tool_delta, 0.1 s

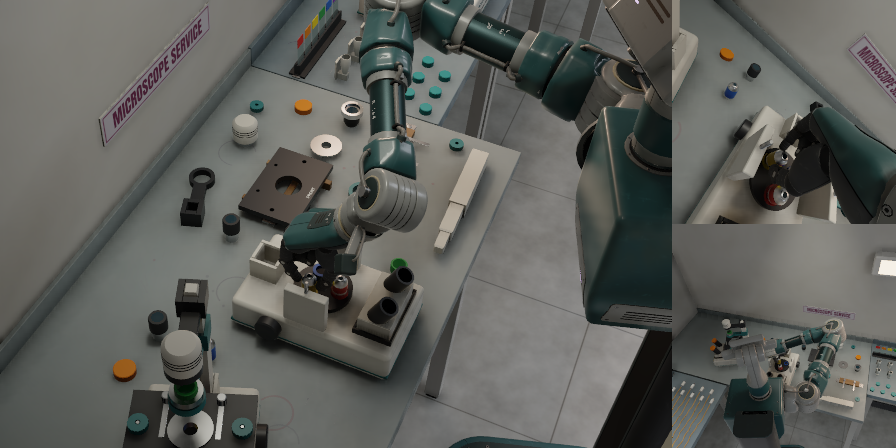R 14 1081 889, 2 100 1, -92 1 39, 12, tips 17 28 123, 15 66 125, 7 45 69, -10 42 62, -22 40 56. Base. Camera 1186, 4 73 68, 100 -5 0

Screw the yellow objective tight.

R500500500500500500499t490501500i509499500m500500499l501500499 B500500500
